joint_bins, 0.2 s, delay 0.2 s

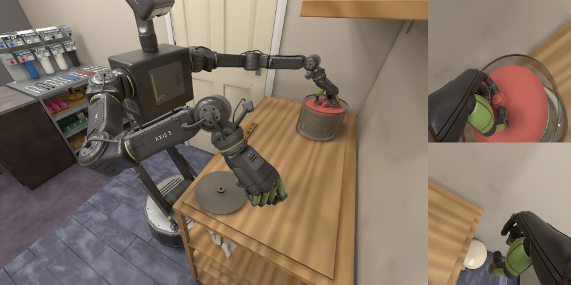R joints 79 33 -55 79 51 -84 35, 645 -209 253, 3 1 -100, 100 0 3, 20, tips 16 23 106, 17 72 107, 6 44 74, -10 40 66, -21 39 60. L joints 70 60 -58 58 76 -58 -3, 608 532 154, 4 0 -100, -100 -7 -4, 14, tips 17 -27 106, 17 -67 108, 7 -45 63, -10 -43 56, -22 -42 51. Torso joints 406. Base. Camera 751 -480 635, -51 59 -62, 77 63 -3

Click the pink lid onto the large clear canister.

128 128 128 128 128 128 128 54 128 128 128 128 128 128 128 128 128 128 128 128 128 128 128 129 126 128 127 127 127 129 0 128 128 128 128 128 128 128 128 128 128 128 128 128 128 128 128 128 128 128
